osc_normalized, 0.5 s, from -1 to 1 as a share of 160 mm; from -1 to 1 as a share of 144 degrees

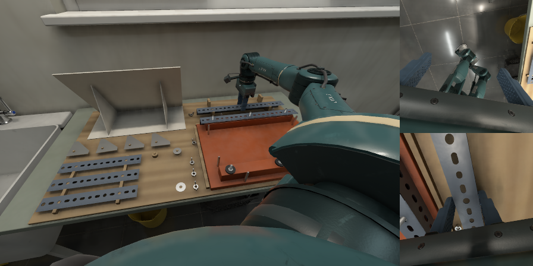R 471 -620 58, -1 0 -100, 87 -50 -1, 40. L 278 366 289, 1 0 -100, 62 -78 1, 110. Base. Head -39 43. Camera 94 -52 480, 57 -46 -68, -63 -78 0

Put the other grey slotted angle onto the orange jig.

[0.022, -0.012, 0.139, 0.000, 0.000, 0.000, 0.46, 0.000, 0.000, 0.000, 0.000, 0.000, 0.000, -1.00, 0.000, 0.000, 0.000, 0.000, 0.000]
